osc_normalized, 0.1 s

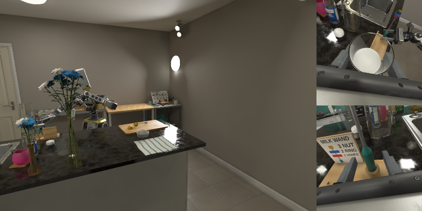R 671 -54 72, 52 82 -25, 84 -54 0, 60. L 493 182 288, 71 -41 -58, -50 -87 0, 73. Base. Camera 1730 1579 608, -92 -34 -18, -35 94 -1

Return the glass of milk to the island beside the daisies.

[-0.021, -0.032, 0.019, 0.000, 0.000, 0.000, -0.10, 0.000, 0.000, 0.000, 0.000, 0.000, 0.000, -0.14, 0.000, 0.000, 0.000]
